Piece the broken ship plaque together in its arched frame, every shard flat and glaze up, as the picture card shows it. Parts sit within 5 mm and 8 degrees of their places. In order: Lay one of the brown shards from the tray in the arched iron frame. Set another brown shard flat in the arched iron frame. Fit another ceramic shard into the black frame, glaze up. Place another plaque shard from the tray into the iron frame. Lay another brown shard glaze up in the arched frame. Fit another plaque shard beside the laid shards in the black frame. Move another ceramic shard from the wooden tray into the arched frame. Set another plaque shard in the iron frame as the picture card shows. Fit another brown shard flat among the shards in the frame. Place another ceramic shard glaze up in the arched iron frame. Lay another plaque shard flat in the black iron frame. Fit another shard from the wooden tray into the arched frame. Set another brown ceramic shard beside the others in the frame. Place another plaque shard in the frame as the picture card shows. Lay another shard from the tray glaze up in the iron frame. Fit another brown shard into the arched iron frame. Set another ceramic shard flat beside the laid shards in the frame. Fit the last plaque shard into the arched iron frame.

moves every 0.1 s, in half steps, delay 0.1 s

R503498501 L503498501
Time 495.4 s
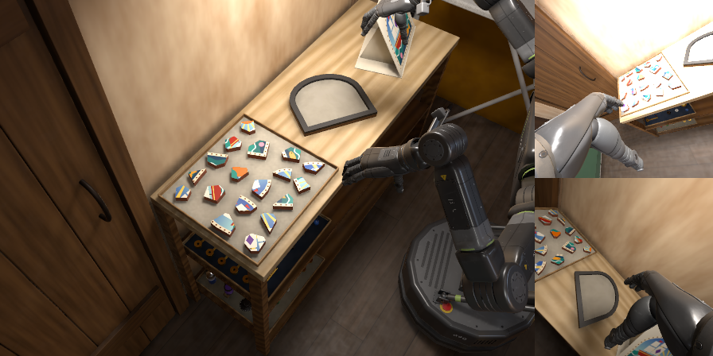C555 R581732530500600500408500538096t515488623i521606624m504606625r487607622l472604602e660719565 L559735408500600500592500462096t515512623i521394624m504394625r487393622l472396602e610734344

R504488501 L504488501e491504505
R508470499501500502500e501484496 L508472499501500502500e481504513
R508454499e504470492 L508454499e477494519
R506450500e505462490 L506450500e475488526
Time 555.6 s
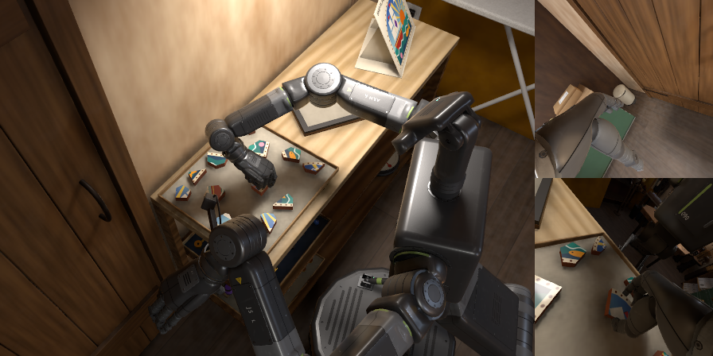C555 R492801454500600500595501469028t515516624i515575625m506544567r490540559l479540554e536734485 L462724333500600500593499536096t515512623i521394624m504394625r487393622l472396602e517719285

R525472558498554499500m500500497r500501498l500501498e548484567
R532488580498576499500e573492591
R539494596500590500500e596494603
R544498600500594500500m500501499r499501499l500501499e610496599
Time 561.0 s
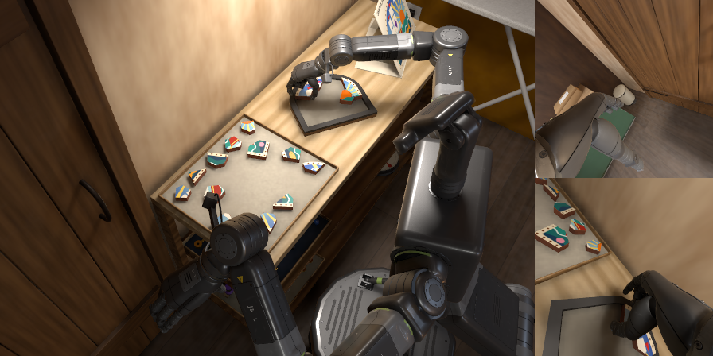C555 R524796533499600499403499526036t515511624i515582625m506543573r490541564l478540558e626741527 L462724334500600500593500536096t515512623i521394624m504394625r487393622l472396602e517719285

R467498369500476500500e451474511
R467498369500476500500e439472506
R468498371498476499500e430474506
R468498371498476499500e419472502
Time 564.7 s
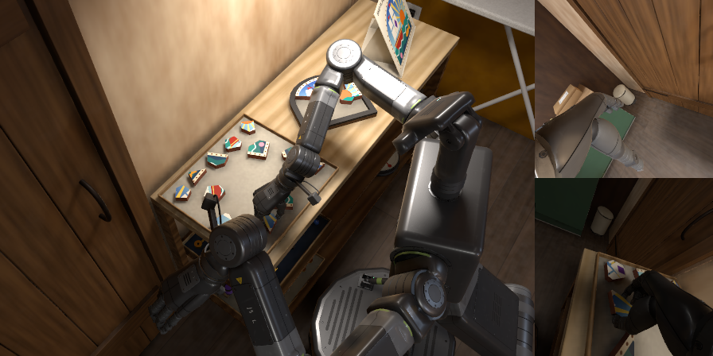C555 R499808425500600500410500456020t515521625i515569626m506543574r490541566l479540559e551733505 L462724333500600500593499536096t515512623i521394624m504394625r487393622l472396602e517719285

R502498501t501510498i501490498m500500497r500500497l500500497
Rt501512498i502488498
R502496501m500500497r500500497
R502490501t500512498i501488497m500500497r500500497l501501498
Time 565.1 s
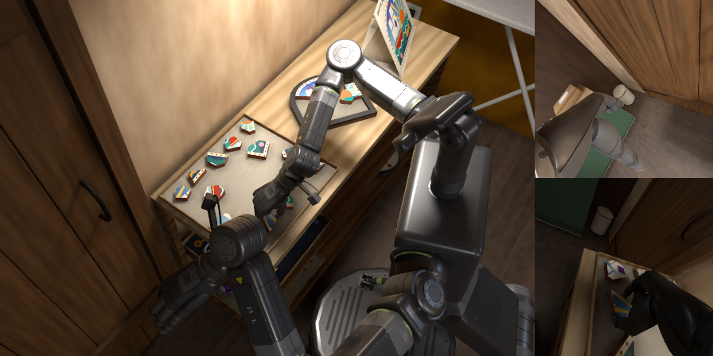C555 R499808425500600500410500456019t515522624i516568626m506544571r490541563l479540557e551733505 L462724333500600500593499536096t515512623i521394624m504394625r487393622l472396602e517719285

R502480501t501512498m500500497l501501498
R503462503m500500497r500500497l501501498
R506444505500504500500m500500497l500500498e512456502
R512442520500514500500m500500497r500501497l500500498
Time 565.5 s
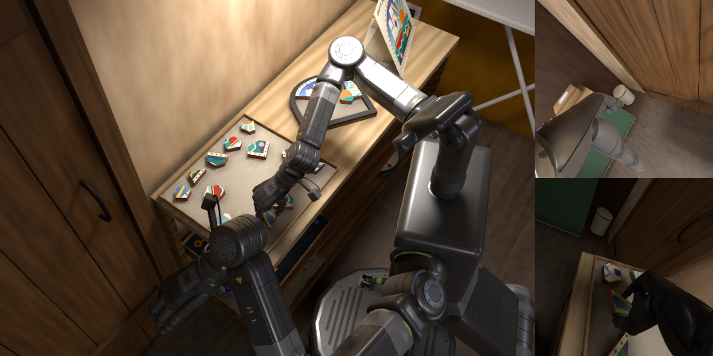C555 R499803425500600500410500456019t515522624i515568625m506544567r490541560l479541554e552731505 L462724333500600500593499536096t515512623i521394624m504394625r487393622l472396602e517719285

R519452540500530500500
R533472570500552500500m500500497r500501498l500501498
R545488599500572500500e553498540
R553496616500586500500e555500537
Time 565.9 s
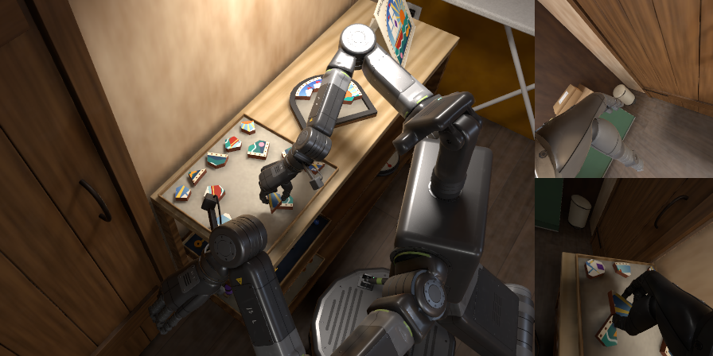C555 R503794436500600500401500484019t515522624i515568625m506544564r490541557l479541552e558725510 L462724333500600501593499536096t515512623i521394624m504394625r487393622l472396602e517719285

R554498622501592498500m500501499r499501499e554502535
R557498625501594498500e552504528
R557500625501594498500e553506530
R556500626501594498500e555510528
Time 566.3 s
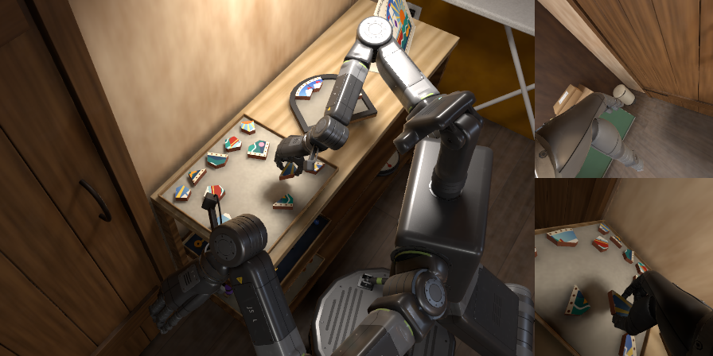C555 R514794462500600499413500548019t515522624i515568625m506544563r490542556l478542551e570726518 L462724333500600500593500536096t515512623i521394624m504394625r487393622l472396602e517718285

R557500627501594498500e554512523
R556498626501594498500e554508520
R557498625501596498500e554508520
R558502626501596498500e558518518
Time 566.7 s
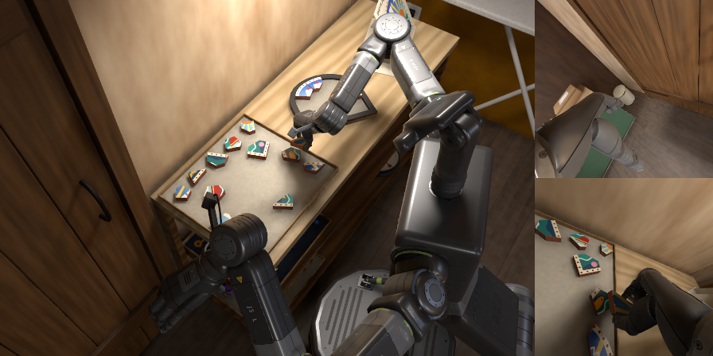C555 R525794489499600499464501593019t515522624i515568625m506545562r490542556l478542551e583728524 L462724333500600500593500536096t515512623i521394624m504394625r487393622l472396602e517718285

R556498626501594498500e554518514
R556498626501594498500t500512497i502488497r500501499e553512511
R557502627501596498500e543518508
R556500626501594498500e537514506
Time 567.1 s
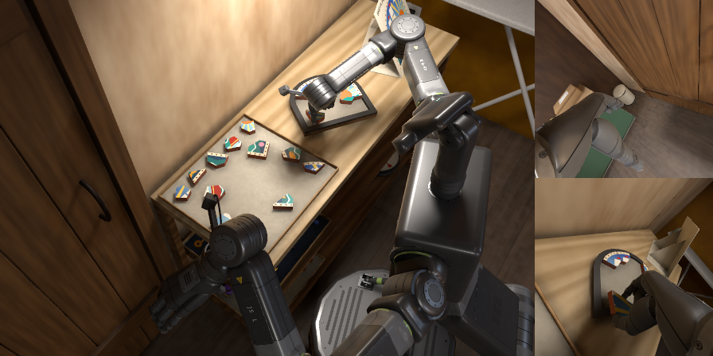C555 R536794516499600500532501595019t515522624i515568625m506545562r490543556l478542551e595731527 L462724333500600500593500536096t515512623i521394624m504394625r487393622l472396602e517719285

R557508625500594497500e526514504
R555512623501594498500e521512503
R551514617502588501500e507510501
R545514599500574500500 Le496506502
